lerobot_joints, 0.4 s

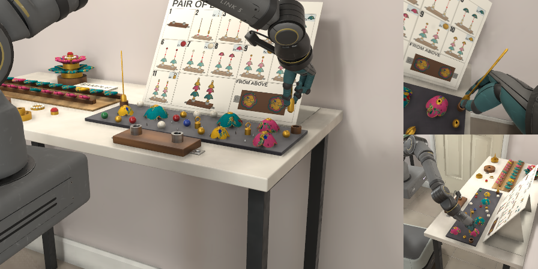R joints 22 58 -28 63 72 40 -45, 606 -312 81, 18 26 -95, 88 -48 3, 4, tips 13 26 104, 13 49 105, 5 37 57. Torso joints 464. Camera -422 -512 344, 89 35 -31, 36 -93 0
{"j1.pos": 22.3, "j2.pos": 58.1, "j3.pos": -27.9, "j4.pos": 63.3, "j5.pos": 71.7, "j6.pos": 40.2, "j7.pos": -45.0, "grip.pos": 5, "thumb_x.pos": 12.9, "thumb_y.pos": 26.5, "thumb_z.pos": 104.3, "index_x.pos": 13.3, "index_y.pos": 48.7, "index_z.pos": 105.1, "middle_x.pos": 5.5, "middle_y.pos": 37.0, "middle_z.pos": 57.0, "t1.pos": 464.3}

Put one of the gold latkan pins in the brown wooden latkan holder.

{"j1.pos": 15.6, "j2.pos": 33.3, "j3.pos": -23.4, "j4.pos": 101.2, "j5.pos": 79.8, "j6.pos": 30.5, "j7.pos": -65.9, "grip.pos": 0, "thumb_x.pos": 13.8, "thumb_y.pos": 33.6, "thumb_z.pos": 102.5, "index_x.pos": 13.6, "index_y.pos": 43.5, "index_z.pos": 103.3, "middle_x.pos": 5.5, "middle_y.pos": 37.1, "middle_z.pos": 55.0, "t1.pos": 464.3}
